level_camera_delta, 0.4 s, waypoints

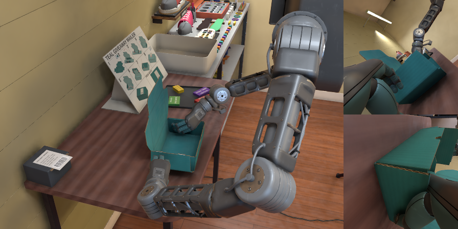R 11 871 1271, -76 55 34, -29 17 -94, 4, tips 16 39 123, 20 59 124, 4 58 125, -13 56 121. L -49 831 926, -10 77 63, -17 61 -78, 52, tips 15 -13 124, 20 -80 125, 4 -80 125, -12 -81 121. Base. Camera 1741, -1 54 84, 100 2 0

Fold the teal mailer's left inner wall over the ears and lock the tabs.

R500505498501502503496t503528486i500486495m500491496r500497499 L504496514501500500500t500500500i500500500m500500500 B500500500
